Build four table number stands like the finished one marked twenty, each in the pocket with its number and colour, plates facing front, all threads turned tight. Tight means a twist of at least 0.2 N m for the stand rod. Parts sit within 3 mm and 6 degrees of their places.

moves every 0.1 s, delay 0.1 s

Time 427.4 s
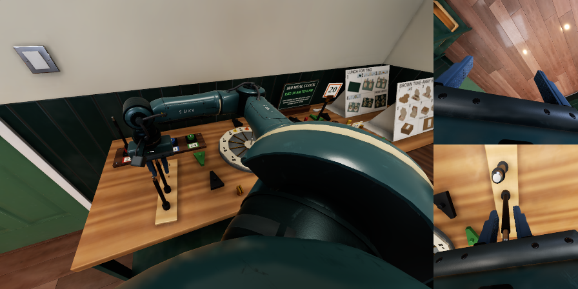C541 R453600327501600500405501469022e523549354 L378576181500600500449500414110e413554123 E447540

hold
hold
hold
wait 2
R500487500
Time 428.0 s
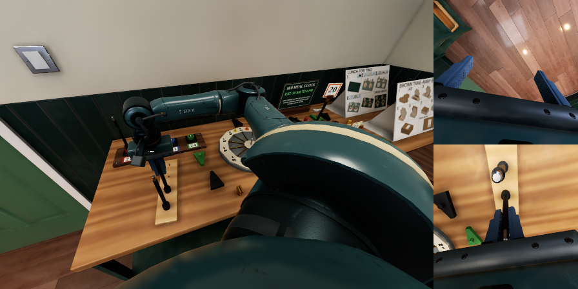C541 R453600327501600500405501469011e523549354 L378576181500600500449500414110e413554123 E447540

R499474503
R497468517
R495471534500499500500
R492482550
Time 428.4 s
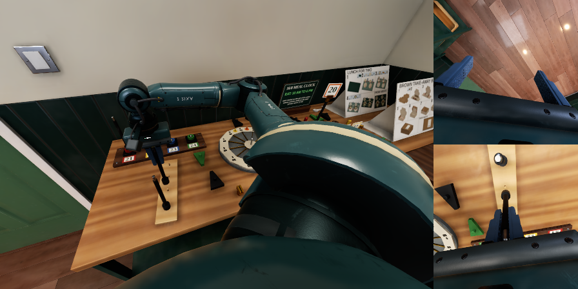C541 R452590332501600500405501468011e523545354 L378576181500600500449500414110e413554123 E447540

R490493559500498500500
R489499563500497501500
R489500564
R490500563501498500500
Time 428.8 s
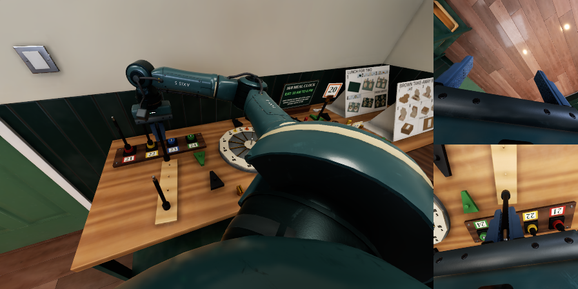C541 R448587358500600499406500466011e522544354 L378576181500600500449500414110e413554123 E447540

R490500563501497500500
R490500557
R490500553501499501500
R491501544501499500500
